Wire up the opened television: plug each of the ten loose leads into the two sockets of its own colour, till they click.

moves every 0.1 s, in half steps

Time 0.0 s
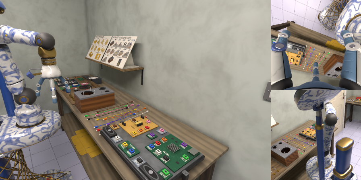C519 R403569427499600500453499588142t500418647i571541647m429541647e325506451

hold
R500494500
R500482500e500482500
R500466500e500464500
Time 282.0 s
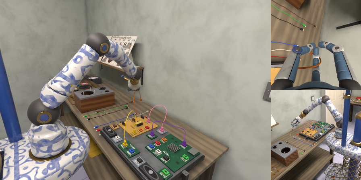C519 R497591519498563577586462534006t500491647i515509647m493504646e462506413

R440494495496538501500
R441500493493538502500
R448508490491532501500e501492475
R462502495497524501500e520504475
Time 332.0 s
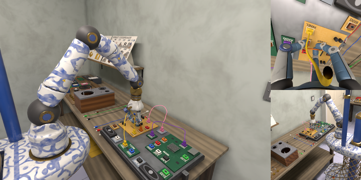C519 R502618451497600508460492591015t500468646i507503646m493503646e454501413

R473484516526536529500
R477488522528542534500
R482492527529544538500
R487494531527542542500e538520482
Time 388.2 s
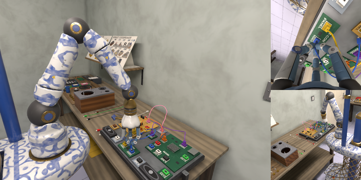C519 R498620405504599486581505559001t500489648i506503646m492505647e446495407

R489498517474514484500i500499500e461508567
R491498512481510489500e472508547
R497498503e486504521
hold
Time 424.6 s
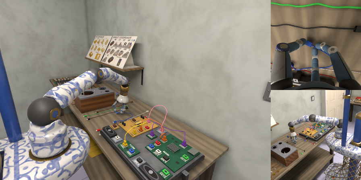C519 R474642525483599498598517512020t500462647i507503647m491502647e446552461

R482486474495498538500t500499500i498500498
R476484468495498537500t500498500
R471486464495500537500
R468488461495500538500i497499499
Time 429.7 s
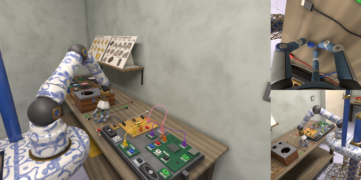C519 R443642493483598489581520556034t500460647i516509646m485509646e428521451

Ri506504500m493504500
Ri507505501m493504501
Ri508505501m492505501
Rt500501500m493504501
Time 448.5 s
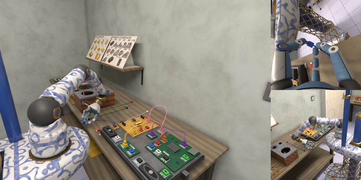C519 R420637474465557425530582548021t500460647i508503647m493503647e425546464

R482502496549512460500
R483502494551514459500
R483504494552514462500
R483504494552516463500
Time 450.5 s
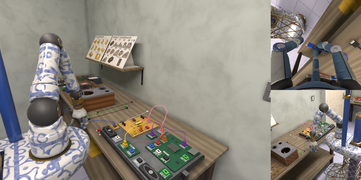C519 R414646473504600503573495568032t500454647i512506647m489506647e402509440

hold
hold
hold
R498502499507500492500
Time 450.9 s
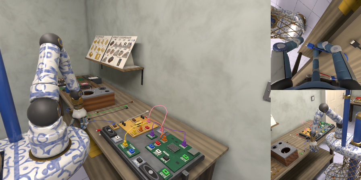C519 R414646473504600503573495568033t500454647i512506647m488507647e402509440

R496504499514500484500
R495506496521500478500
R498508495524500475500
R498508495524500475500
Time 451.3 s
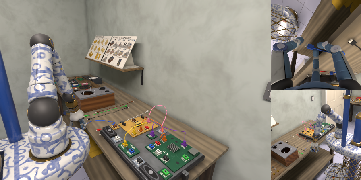C519 R414648473519597518571474565033t500454647i512507647m488507647e390510438

R498510495522500476500
R499510497515500482500
R500508500509500488500
hold
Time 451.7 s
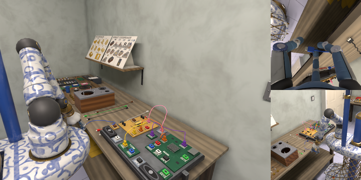C519 R414649473531591529566457561033t500453647i512507647m488507647e376516435

R501500498503500499500
hold
hold
Rt500507500i494497499m506496499
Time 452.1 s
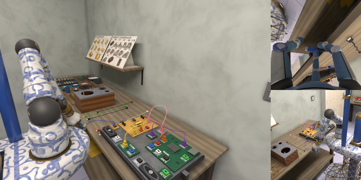C519 R415649473532590530566456561033t500453647i512507647m488507647e376516435

hold
R500500500
Ri497498499
hold
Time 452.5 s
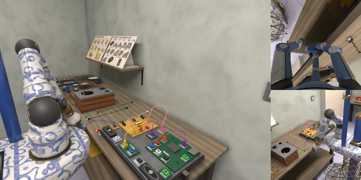C519 R414649473532590530566456561021t500460647i507504646m493503646e376516435

hold
hold
Rm502500499
hold
hold
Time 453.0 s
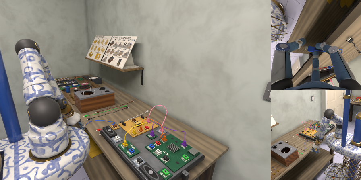C519 R414649473532590530566456561020t500460647i507503646m493503646e376516435

R502494501497500503500
R504486499490500509500
R506480500484500515500
R509476503479500522500
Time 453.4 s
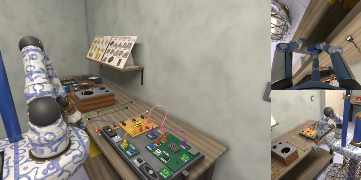C519 R415647473526594524569465564020t500460647i507503646m493503646e382512435

R512474509478500526500
R517476512475500527500
R520480516475500527500
R520484516475500527500
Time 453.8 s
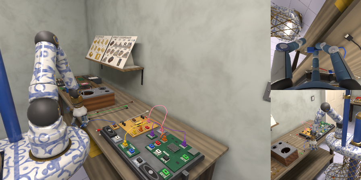C519 R417642474507600506573491567020t500460647i507503646m493503646e401506437

R520486516475500527500
R518488515475500529500
R514488514475500529500
R513490511475500527500
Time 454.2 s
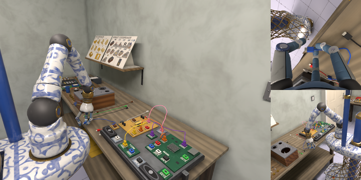C519 R420639477486598486572520566020t500460647i507503646m493503646e413510443

R512492509477500528500
R510492508477500528500
R510494508475500527500
R509496505475500527500
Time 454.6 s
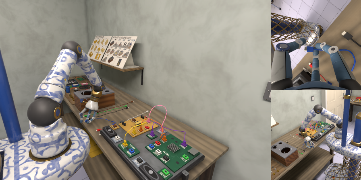C519 R422637479467589469566545560020t500460647i507503646m493503646e422519450

R507496505475500527500e534556536
R505496504475500527500
R505498504475500527500
R506500502475500527500
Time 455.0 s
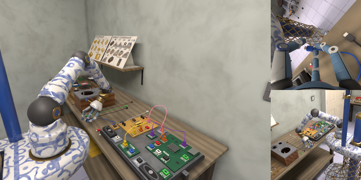C519 R423636479450573453554568549020t500460647i507503646m493503646e430531457

R506500502478500526500
R504500501478500524500
R502502501482500521500
R502504501486500516500
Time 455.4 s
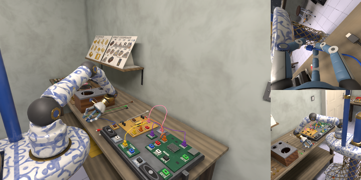C519 R423636480439555443540584537020t500460647i507503646m493503646e437545462

R500502500492502510500
hold
R501500498500500500500
hold
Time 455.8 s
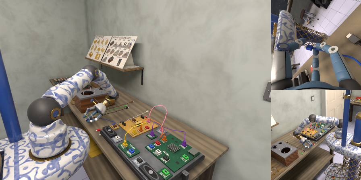C519 R423636480436550441537587534020t500460647i507503646m493503646e439549462

R500500500
R498500499497498501500
R492506497494490504500
R486512493491480507500
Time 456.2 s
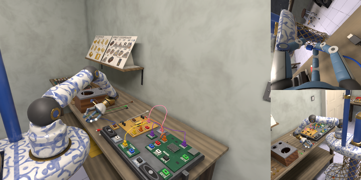C519 R423636479437549440535587533020t500460647i507503646m493503646e438551463

R482516491486472510500
R482518491483468513500
R484518492484472514500
R486514493488480510500
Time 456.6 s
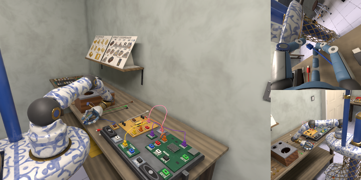C519 R419640477449535421519594529020t500460647i507503646m493503646e434566466

R491508495494490504500
R497502497
hold
hold
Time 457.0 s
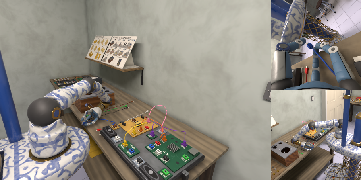C519 R418641476452532418516595527020t500460647i507503646m493503646e433569467

hold
R493492508510496489500
R486484516521492478500
R483482517524492475500
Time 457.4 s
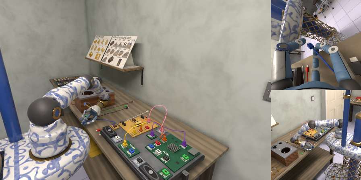C519 R417639478457542420523591535020t500460647i507503646m493503646e429562467

R486484516521494478500
R492490510514496486500
hold
hold
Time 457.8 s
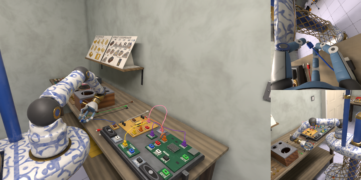C519 R415638480465554424531584545020t500460647i507503646m493503646e424552466

hold
hold
hold
hold
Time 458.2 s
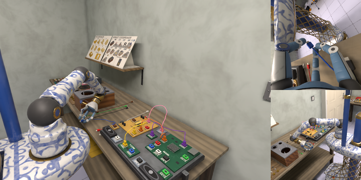C519 R415638480465554424531584545020t500460647i507503646m493503646e424552466

R497496501483524466500
R497492501468548431500
R497492501462556418500
R497494501463554425500e467508503
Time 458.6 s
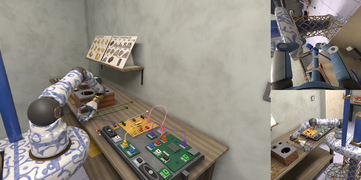C519 R415636481466554423572567515020t500460647i507503646m493503646e420553467

R500498500478534454500
R500498500495508490500
R501502498516478531500
R503504499531454567500
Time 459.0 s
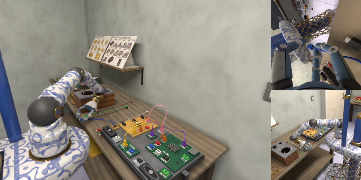C519 R415636481465554423579560506020t500460647i507503646m493503646e418553467

R504506499531444586500
R504508499524446585500
R503506499512468553500
R501500498503490520500
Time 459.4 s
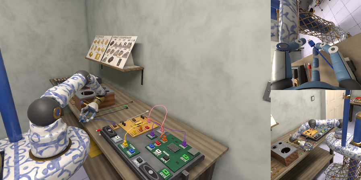C519 R415638480464548420529588539020t500460647i507503646m493503646e425558467

hold
hold
hold
hold
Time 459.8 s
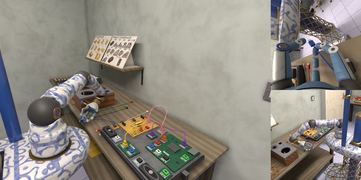C519 R415637480463547420527588539020t500460647i507503646m493503646e426559467

R500500500t500502500
Rt500507502
Rt500505503
Rt500506503
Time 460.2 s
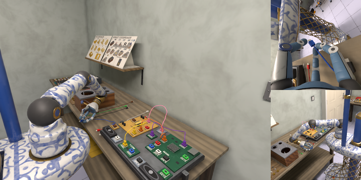C519 R415638480463547420527588539017t500465649i507503646m493503646e426559467

Rt500506502
Rt500509501
Rt500511499
Rt500512498
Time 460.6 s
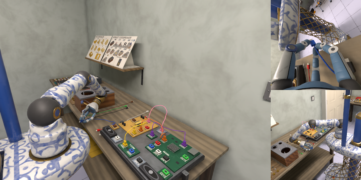C519 R415638480463547420527588539011t500474650i507503646m493503646e426559467

Rt500513497
Rt500512498
Rt500511498i496498498
Rt500512497i494495496
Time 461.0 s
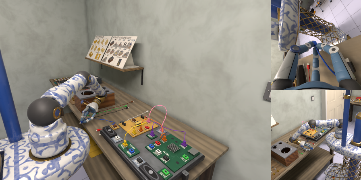C519 R415638480463547420527588539006t500484649i507506647m493503646e426559467

Rt500514495i493491494
R500496500503500497500t500516493i493488494
R498480499520500490500t500519490i494486493
R499458497538500482500t500520488m502498498
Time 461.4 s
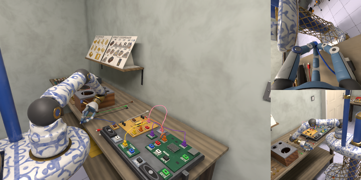C519 R415636481465553423530584545004t500489648i508509648m494505646e424552466

R499440496546500478500e463348450
R501430496546500478500
R505418498546500478500t500497502i492487493m500498500
R510408497546500478500t500496502i493489494
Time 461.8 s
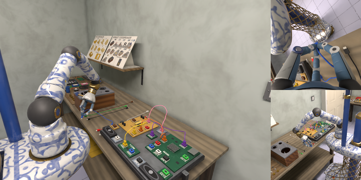C519 R416622480475581447541558570001t500494645i509507647m494506646e417520452

R513396498546498478500i494491495
R519386501546500478500t500498501i494494496
R522380499544502478500
R524376498542504477500t500501499i495494496
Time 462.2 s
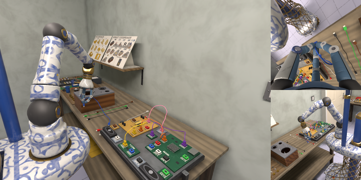C519 R420602481488596476547527584002t500490647i510503647m494504646e414496425

R523376500535508481500t500503499
R525378501523514485500t500505498
R526378503509520493500t500506498
R526378505501524498500t500507497i495494497
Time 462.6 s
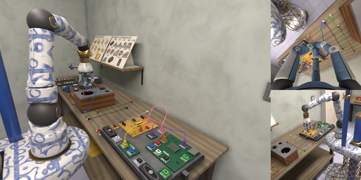C519 R425575482500600499556501583001t500491647i510502647m494504646e415488404

R530380500496530499500t500508497
R532384493494536498500t500508496
R542390477494540498500t500509495
R552402457494542498500
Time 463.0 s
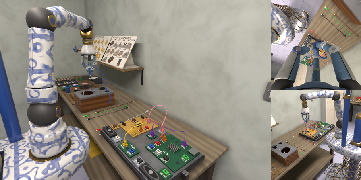C519 R434546480501600498577501564001t500491647i510503647m494504646e416488402

R563424433495544496500
R571448417493544495500
R572472407492542497500
R572490403495542496500
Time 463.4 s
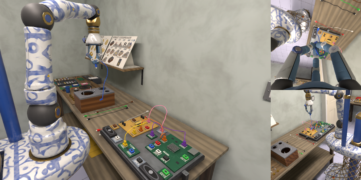C519 R449533463502600494593500536001t500491647i510503647m494504646e419486392

R571498398495542496500
R572500396493542495500
R573500399494544494500e508500450
R573500399494544494500
